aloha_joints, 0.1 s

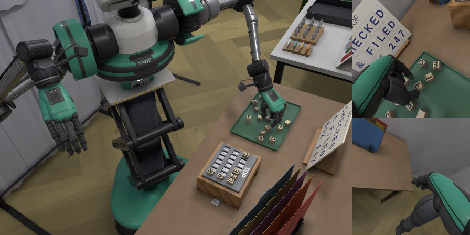R joints 23 71 24 139 80 -106 41, 352 -301 365, 0 0 -100, 100 0 0, 96, tips 15 -12 123, 21 106 124, 4 106 125, -13 107 122, -28 104 102. L joints 96 105 -124 128 32 -39 61, 366 394 49, 1 0 -100, -99 -15 -1, 12, tips 15 -28 124, 15 -66 126, 6 -44 75, -10 -41 66, -21 -40 60. Torso joints 270. Base. Camera 983 -316 954, -64 31 -70, 48 88 -5
[1.682, 1.827, -2.159, 2.241, 0.558, -0.681, 1.058, 0.12, 0.015, -0.028, 0.124, 0.015, -0.066, 0.126, 0.006, -0.044, 0.075, -0.010, -0.041, 0.066, -0.021, -0.040, 0.060, 0.409, 1.234, 0.411, 2.429, 1.396, -1.845, 0.711, 1.00, 0.015, -0.012, 0.123, 0.021, 0.106, 0.124, 0.004, 0.106, 0.125, -0.013, 0.107, 0.122, -0.028, 0.104, 0.102, 0.270, 0.000, 0.000, 0.000]

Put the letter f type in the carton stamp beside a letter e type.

[1.683, 1.813, -2.170, 2.236, 0.539, -0.693, 1.084, 0.13, 0.015, -0.028, 0.124, 0.015, -0.065, 0.126, 0.006, -0.044, 0.075, -0.010, -0.041, 0.066, -0.021, -0.040, 0.060, 0.409, 1.234, 0.410, 2.429, 1.396, -1.845, 0.712, 1.00, 0.015, -0.012, 0.123, 0.021, 0.106, 0.124, 0.004, 0.106, 0.125, -0.013, 0.107, 0.122, -0.028, 0.104, 0.102, 0.270, 0.000, 0.000, 0.000]
